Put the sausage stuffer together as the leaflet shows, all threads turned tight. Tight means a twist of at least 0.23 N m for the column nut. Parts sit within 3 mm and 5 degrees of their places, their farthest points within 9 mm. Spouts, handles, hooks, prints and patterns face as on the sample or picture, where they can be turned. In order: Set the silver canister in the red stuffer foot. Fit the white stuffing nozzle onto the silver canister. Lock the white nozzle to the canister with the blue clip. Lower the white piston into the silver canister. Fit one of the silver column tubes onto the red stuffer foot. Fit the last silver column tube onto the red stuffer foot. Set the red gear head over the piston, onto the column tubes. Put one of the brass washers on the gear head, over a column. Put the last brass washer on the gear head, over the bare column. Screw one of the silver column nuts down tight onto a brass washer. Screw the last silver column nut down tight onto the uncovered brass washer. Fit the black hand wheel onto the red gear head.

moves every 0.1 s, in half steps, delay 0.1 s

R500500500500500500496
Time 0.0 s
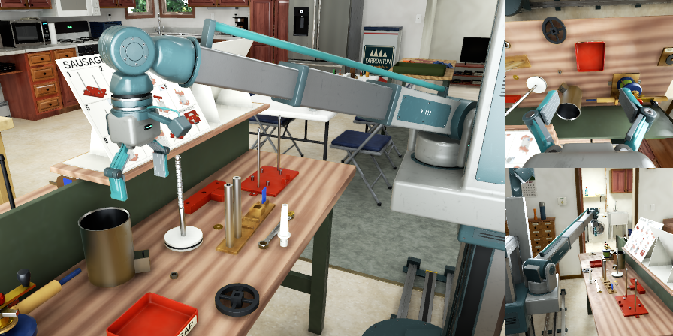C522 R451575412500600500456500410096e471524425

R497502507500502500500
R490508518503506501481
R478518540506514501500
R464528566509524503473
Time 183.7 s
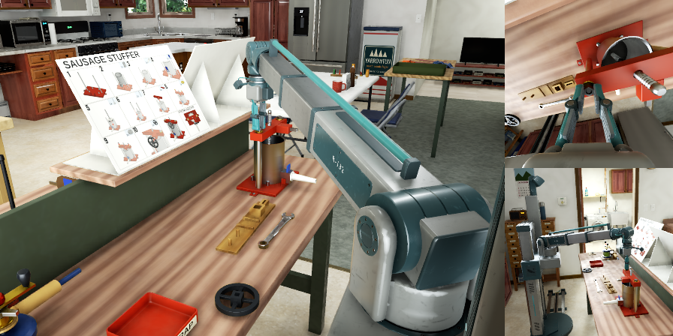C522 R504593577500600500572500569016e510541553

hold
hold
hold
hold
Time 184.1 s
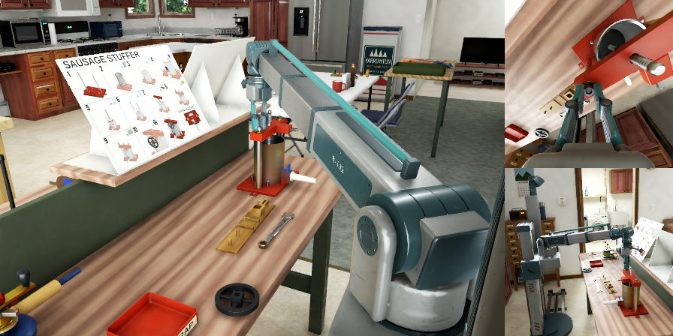C522 R504593577500600500587500550016e510541553

R500500500500500500510
R500500500500500500509
hold
hold
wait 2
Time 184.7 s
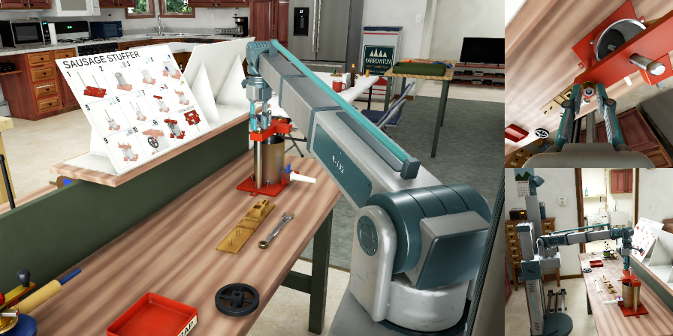C522 R504593577500600500587500550025e510541553

R500500500500476500500
R500500500500434500500
R500500500500394500500
R500500500500368500500
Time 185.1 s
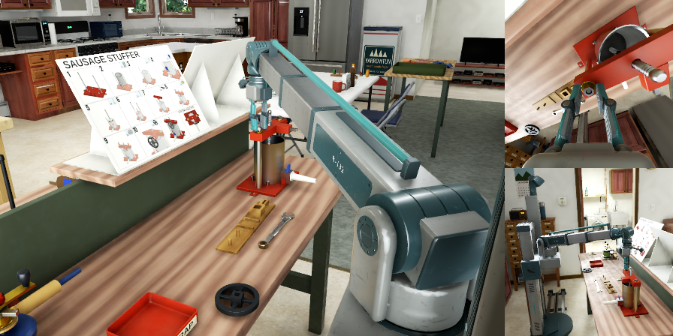C522 R504593577500600500576500565025e510541553

R500500500500358500500
R500500500500356500500
R500500500502356499500
R500500500502356499500
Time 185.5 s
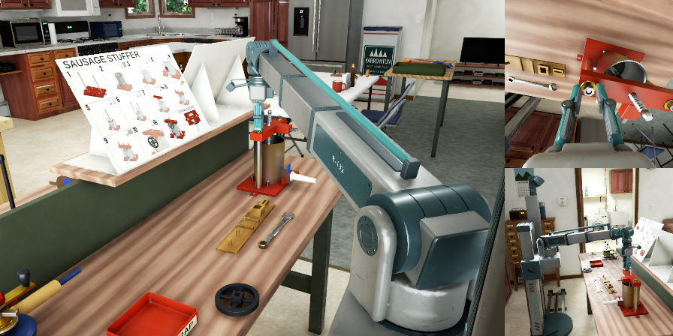C522 R504593577500600500509500600025e510541553

R500500500500356500500
R500500500500354500500
R500500500500354500500
R500500500500354500500
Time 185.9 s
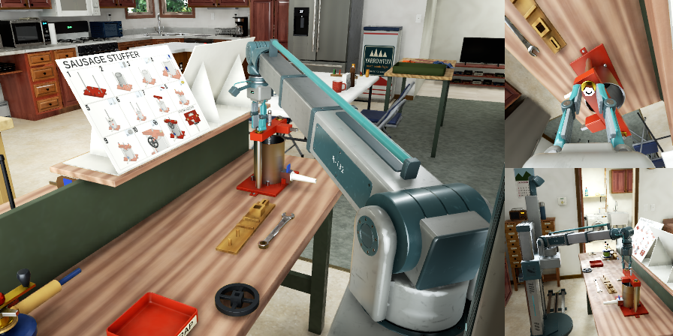C522 R504593577500600500434500575025e510541553

R500500500500356500500
R500500500499356498500
R500500500500356500500
R500500500500356500500
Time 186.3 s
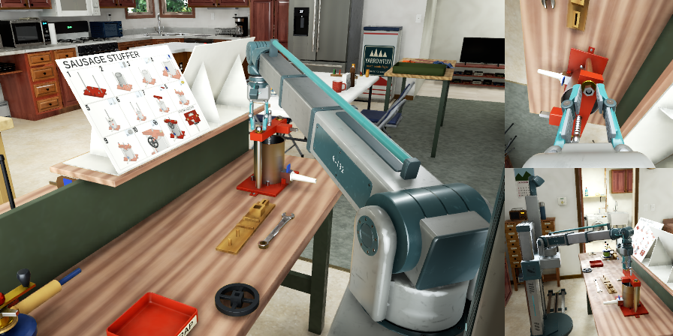C522 R504593577500600500400500505025e511541553

R500500500500356500500
R500500500502354499500
R500500500502354499500
R500500500500354500500
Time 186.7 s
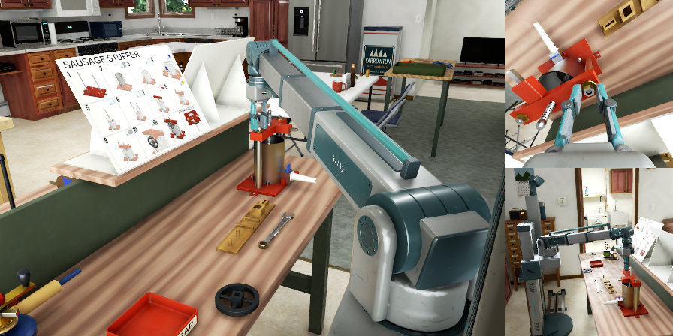C522 R504593577500600500427500431025e511541554

R500500500500356500500
R500500500500356500500
R500500500500356500500
R500500500500356500500
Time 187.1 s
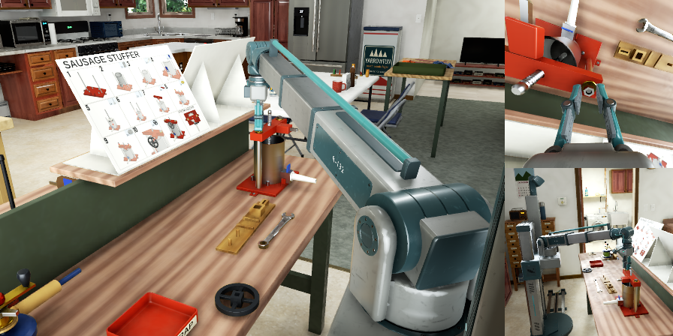C522 R504593577500600500499500400025e511541553

R500500500500356500500
R500500500500354500500
R500500500500378500500
R500500500502422499500
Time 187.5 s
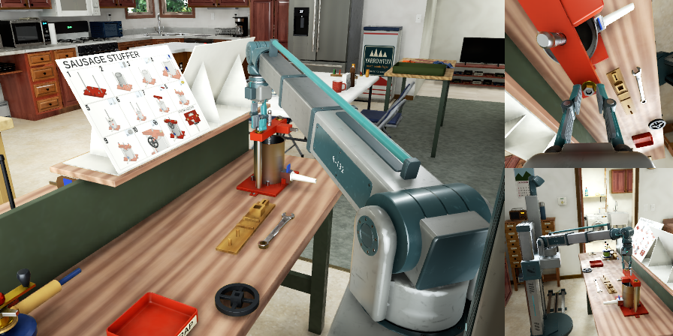C522 R504593577500600500572500430025e510541554

hold
R500500500500488500500
R500500500500498500483
hold
